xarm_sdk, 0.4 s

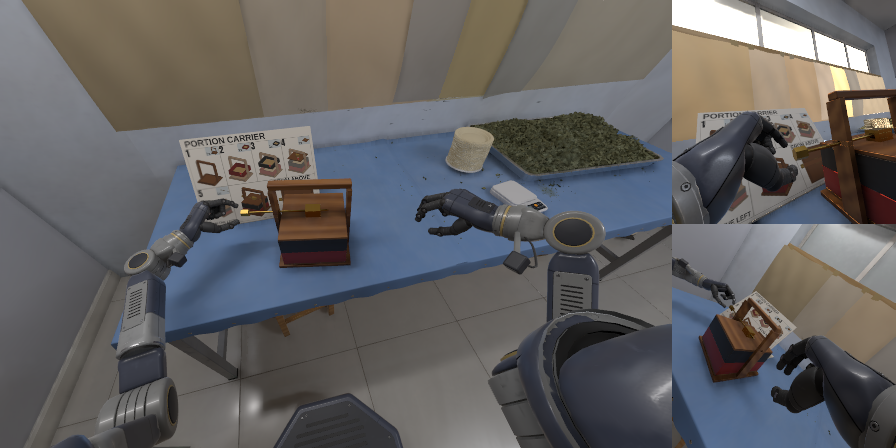R 431 -301 985, 44 30 -85, 69 49 53, 26, tips 15 27 124, 23 67 125, 6 67 125, -10 40 66, -22 39 60. L 651 169 901, 42 -79 -45, -64 10 -76, 18, tips 15 -23 124, 16 -68 125, 6 -44 74, -10 -40 66, -22 -39 60. Base. Head -12 47. Camera 111 -17 1382, 67 -14 -73, -21 -98 0
right.set_servo_cartesian([431.5, -300.7, 984.9, 147.9, 0.0, 125.0])
right.set_gripper_position(227)
right.move_thumb(15.1, 26.5, 124.1)
right.move_index(23.4, 67.3, 125.3)
right.move_middle(6.0, 67.1, 125.1)
right.move_ring(-10.3, 40.0, 65.6)
right.move_little(-21.6, 38.7, 59.9)
left.set_servo_cartesian([650.8, 169.5, 900.8, -120.7, -27.2, -136.9])
left.set_gripper_position(163)
left.move_thumb(15.3, -22.7, 123.9)
left.move_index(15.6, -68.5, 125.0)
left.move_middle(6.0, -43.7, 73.5)
left.move_ring(-9.9, -40.2, 66.2)
left.move_little(-21.5, -39.1, 59.7)
base.move(0.0, 0.0, 0.0)
head.move(-12.0, 46.9)

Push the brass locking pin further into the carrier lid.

right.set_servo_cartesian([431.6, -300.7, 984.9, 147.9, 0.0, 125.0])
right.set_gripper_position(228)
right.move_thumb(14.8, 25.8, 124.1)
right.move_index(23.3, 67.2, 125.1)
right.move_middle(6.0, 67.2, 125.1)
right.move_ring(-10.3, 39.9, 65.6)
right.move_little(-21.4, 38.7, 59.9)
left.set_servo_cartesian([647.7, 149.3, 901.4, -120.6, -27.2, -136.9])
left.set_gripper_position(192)
left.move_thumb(15.4, -21.9, 124.0)
left.move_index(15.5, -72.1, 124.9)
left.move_middle(5.9, -44.1, 74.1)
left.move_ring(-10.0, -40.4, 66.7)
left.move_little(-21.3, -39.1, 60.2)
base.move(0.0, -0.2, 0.0)
